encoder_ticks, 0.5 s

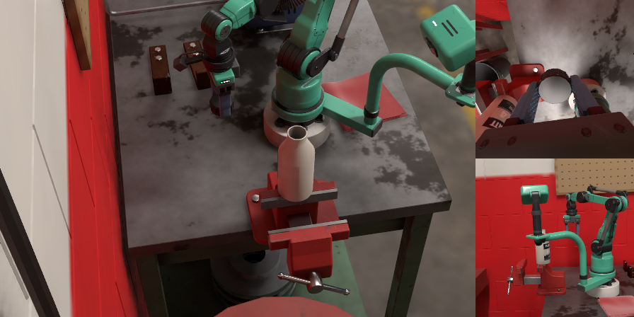R joints 10 -26 82 0 90 -153, 207 -37 233, 0 -1 -100, -59 -80 0, 41. Camera 999 621 1266, -51 -40 -76, -59 81 -3
2160,1750,2978,2044,3070,303,41

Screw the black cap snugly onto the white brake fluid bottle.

1785,1791,2738,2049,3073,315,31
